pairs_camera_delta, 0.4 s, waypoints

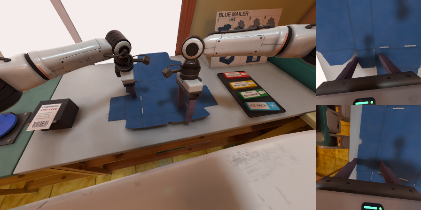R 118 31 475, 5 79 60, -17 -59 79, 89. L -134 -91 567, -5 38 93, 21 91 -36, 83. Base. Head -14 54. Camera 430, 0 -59 -81

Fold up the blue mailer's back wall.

R: position x=-1 y=-8 z=+5 rotation rx=-16.0 ry=+2.3 rz=-1.5 grip=-5 | L: position x=+1 y=+5 z=-3 rotation rx=+14.7 ry=-2.0 rz=+1.4 grip=-6 | base forward=+0 left=+0 turn_left=+0.0 | head pan=-0.1 tilt=+0.0
